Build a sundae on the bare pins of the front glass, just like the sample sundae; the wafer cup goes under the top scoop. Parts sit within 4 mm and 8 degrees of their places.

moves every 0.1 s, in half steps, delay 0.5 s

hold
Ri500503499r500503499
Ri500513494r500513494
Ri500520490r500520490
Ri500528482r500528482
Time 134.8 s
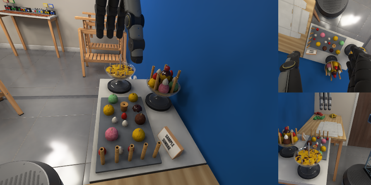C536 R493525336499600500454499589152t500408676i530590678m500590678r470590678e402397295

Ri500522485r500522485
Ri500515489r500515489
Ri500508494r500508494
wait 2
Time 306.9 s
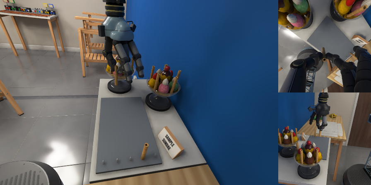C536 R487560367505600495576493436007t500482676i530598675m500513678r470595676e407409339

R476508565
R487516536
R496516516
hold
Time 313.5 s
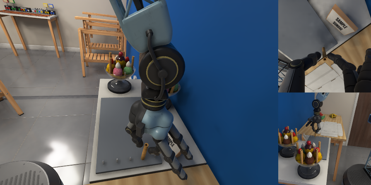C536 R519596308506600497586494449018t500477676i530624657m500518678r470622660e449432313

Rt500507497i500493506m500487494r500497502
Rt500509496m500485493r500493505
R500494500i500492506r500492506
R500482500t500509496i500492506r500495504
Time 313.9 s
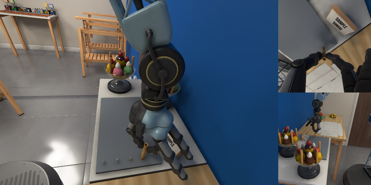C536 R519596308506600497586493449009t500481676i530624657m500514679r470622660e449432313

R500470500i500492506r500498501
R498462500t500509497i500492505
R496454512i500492505r500499500
R494446529i500492505r500495503
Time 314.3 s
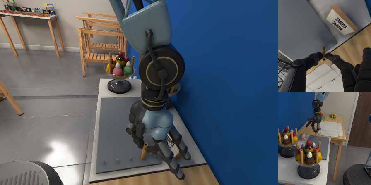C536 R519596308506600497586493449007t500482676i530619662m500512678r470614666e449432313

R486438556i500492505r500493504
R477434586i500492504r500493504
R470436607
R468442619500496502500r500496502e446470549
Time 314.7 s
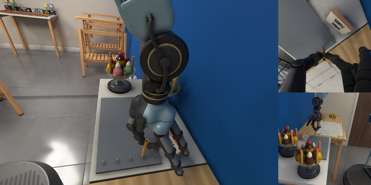C536 R519590308506600497586493449007t500482675i530609669m500512678r470609669e446429313

R468448621500486502500i500496502r500496502e452474539
R468452621500472502500
R466454620500458500500
R466458620500448500500r500498501
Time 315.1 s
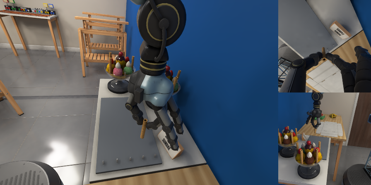C536 R517579318506600497586493449007t500482675i530601674m500512678r470603673e437422318

R468460619500440500500
R468464619500436502500
R468466621500434502500
R466468622500436500500
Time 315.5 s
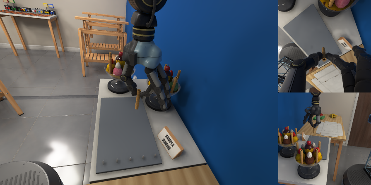C536 R510568342506600497590494458007t500482675i530596676m500512678r470599675e427416327

R466472620500444500500
R467476616502452500500
R472486605502464500500
R477498588502478500500
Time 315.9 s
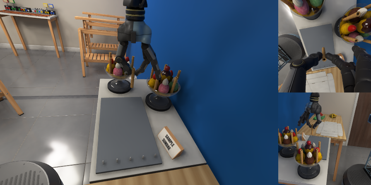C536 R503559369506600500600494502007t500482675i530595677m500512678r470597676e421413331

R483510562500490500500
R491516535500496500500
R496514514
hold
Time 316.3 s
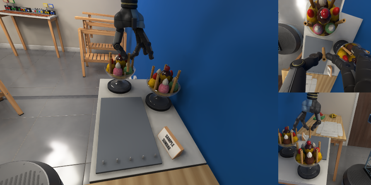C536 R497554391506600502593493536007t500482675i530595677m500512678r470597676e419414335

hold
hold
R500508500
R500518502
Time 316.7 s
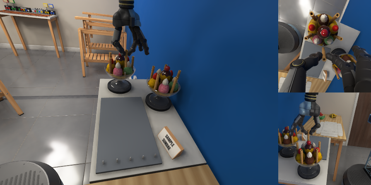C536 R493556405506600502588494546007t500482675i530595677m500512678r470597676e419417341

R498530502
R498534502
R498530500
R500526500
R500528500
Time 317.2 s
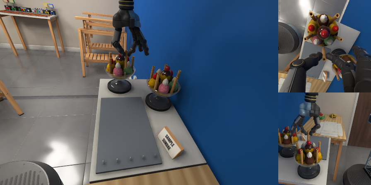C536 R493557405506600503589493546007t500482675i530595677m500512678r470597676e420418342

R498532500
R498528500
R500518500
R500508498
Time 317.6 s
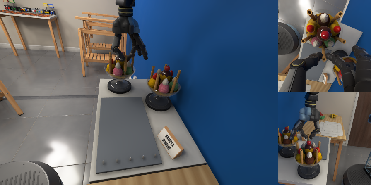C536 R492563405506600503589494546007t500482675i530595677m500512678r470597676e422420344

hold
hold
hold
R500500500t500505498m500493497
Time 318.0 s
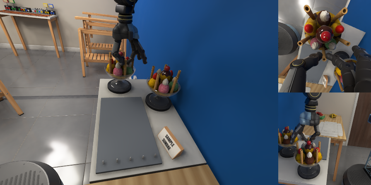C536 R492569405506600503589494546007t500482675i530595677m500512678r470597676e424423345

Rt500499500m500499500
R500498500m500501500
Rt500499500
R500496500t500499500m500501500
R500492500t500499500
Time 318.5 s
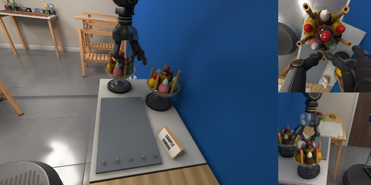C536 R492570405506600503589493546007t500482675i530595677m500512678r470597676e424423346

R500480500t500495500i500502499m500505500r500502499
R498468500t500491500i500516491m500510500r500514492
R498452500t500489500i500519489m500513500r500517490
R498438498t500487500i500519488m500514500r500516490
R488418488t500487500i500516489m500513500r500514490
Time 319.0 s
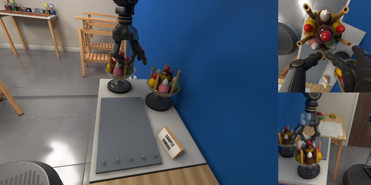C536 R492569405506600503589494546011t500480676i530595677m500515678r470597676e424423346

R475406478t500487500i500512491m500512500r500512491
R462410470t500487500i500508493m500512500
R459430466t500487500m500512500r500505496
R466458471t500487500i500503497m500512500
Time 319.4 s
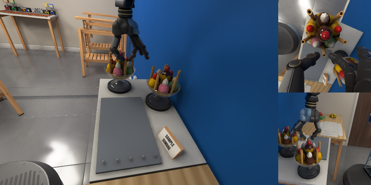C536 R492562405506600503589493546029t500472676i530609669m500525678r470610668e422420344

R477476480i500503497m500510500
R489490492t500495500i500503497
Ri500503497
R500500500500500502500i500503497
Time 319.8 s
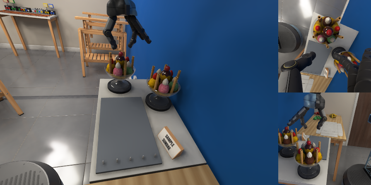C536 R487544401506600503588493546058t500457676i530622660m500539678r470622660e413411336

Ri500503497
hold
Ri500503497
Ri500503497
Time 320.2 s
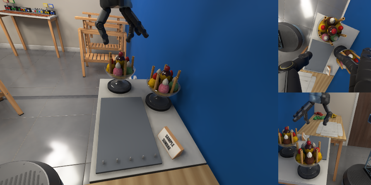C536 R483540398506600503589493546079t500448676i530619662m500550678r470624657e407406332

Ri500504496
hold
Ri500506495
hold
hold
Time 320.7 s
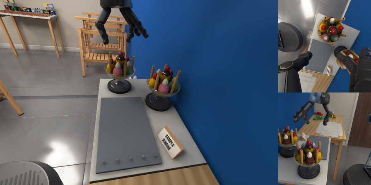C536 R483540398505600503589494546079t500447676i530616664m500550678r470624657e407406332

Ri500505496
Ri500505496
Ri500505496
Ri500505496
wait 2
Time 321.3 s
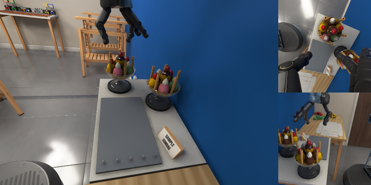C536 R483540398505600503589494546079t500447676i530618663m500550678r470624657e407406332

hold
Ri500502498
hold
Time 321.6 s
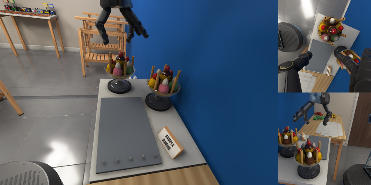C536 R483540398506600503589494546079t500447676i530622660m500550678r470624657e407406332

hold
hold
Ri500503497
done
